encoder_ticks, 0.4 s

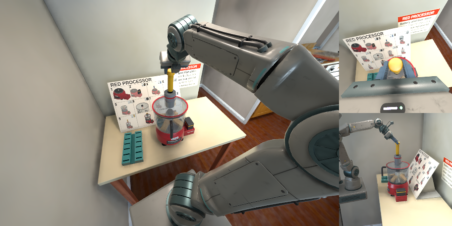R joints -44 -28 -40 105 -37 56 28, 460 -149 483, 67 -21 -71, -30 -95 -1, 38. Torso joints 553. Base. Camera -3 110 684, 66 -36 -66, -48 -88 0
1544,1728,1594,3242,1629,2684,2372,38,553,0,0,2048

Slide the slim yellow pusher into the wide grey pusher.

1539,1725,1587,3263,1616,2667,2386,33,554,0,0,2048
